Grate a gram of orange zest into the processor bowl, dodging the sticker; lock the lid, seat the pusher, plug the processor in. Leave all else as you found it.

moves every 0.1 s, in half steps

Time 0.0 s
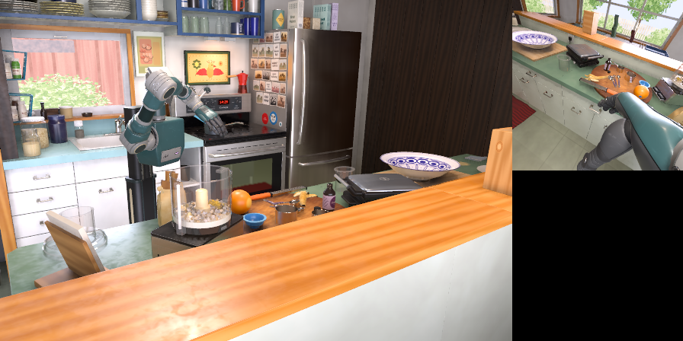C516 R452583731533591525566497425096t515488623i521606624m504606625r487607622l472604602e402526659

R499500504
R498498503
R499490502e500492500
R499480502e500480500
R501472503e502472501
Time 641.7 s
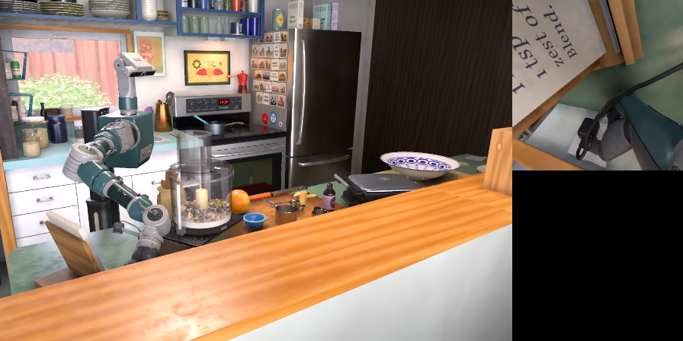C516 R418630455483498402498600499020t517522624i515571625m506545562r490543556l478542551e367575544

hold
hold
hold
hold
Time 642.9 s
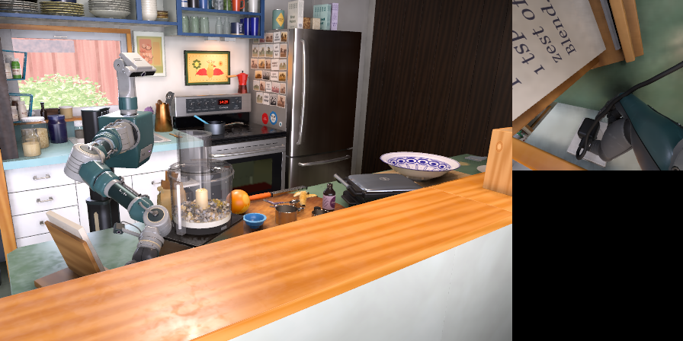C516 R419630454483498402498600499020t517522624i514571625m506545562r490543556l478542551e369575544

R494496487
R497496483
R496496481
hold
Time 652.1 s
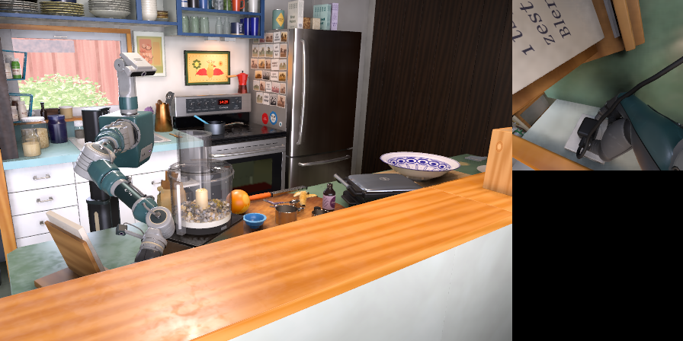C516 R421630451482498402497600498020t518523624i515571626m506545562r490543556l478542551e375576544

hold
hold
hold
hold
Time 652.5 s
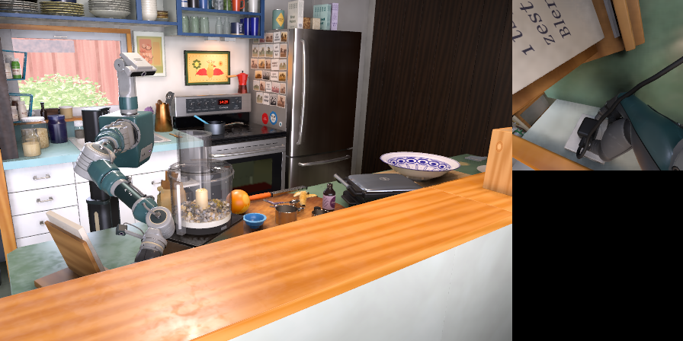C516 R421630451482498402497600498020t518523624i515571626m506545562r490543556l478542551e375576544

hold
hold
hold
hold
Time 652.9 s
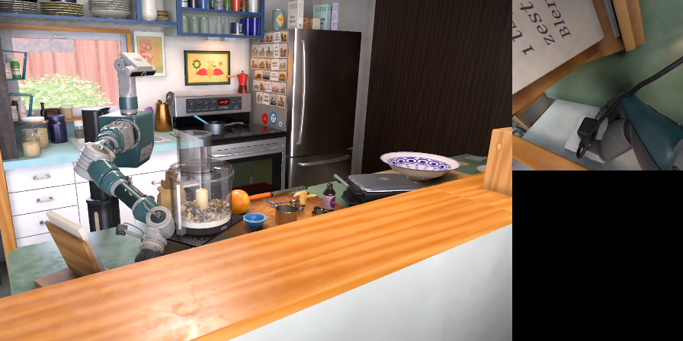C516 R421630451482498402497600498020t518523624i515571626m506545562r490543556l478542551e375576544

hold
hold
hold
hold
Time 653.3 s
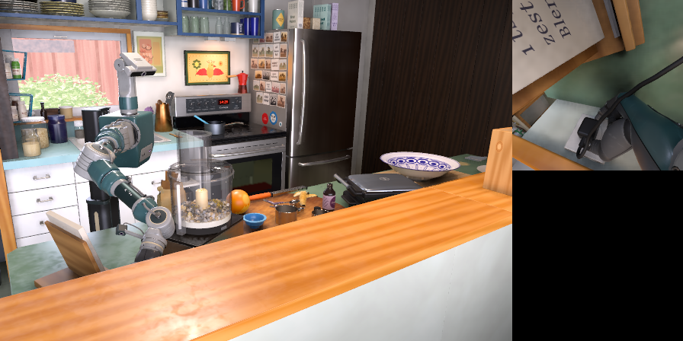C516 R421630451482498402497600498020t518523624i515571626m506545562r490543556l478542551e375576544

hold
hold
hold
hold
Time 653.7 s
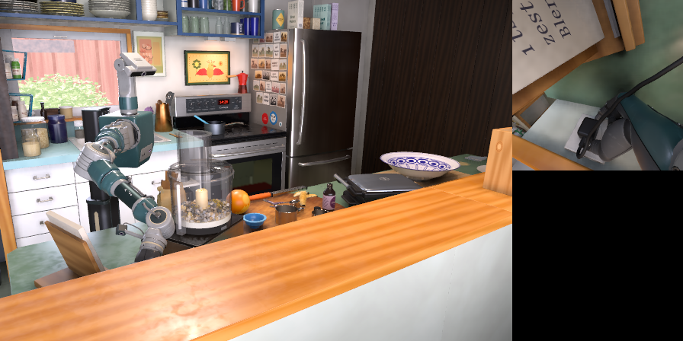C516 R421630451482498402497600498020t518523624i515571626m506545562r490543556l478542551e375576544

hold
hold
hold
hold
